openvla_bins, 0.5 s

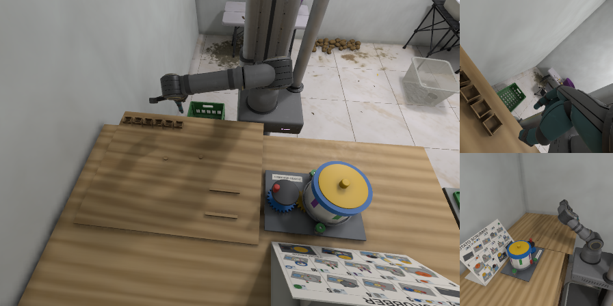R -184 -187 890, 0 52 85, -2 -85 52, 29, tips 13 11 104, 13 68 106, 5 37 62. Base. Camera 1621, 0 -53 -85

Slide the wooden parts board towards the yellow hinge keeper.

117 154 157 127 134 136 93 128 128 128 128 128 128 128 128 128 128 128 128
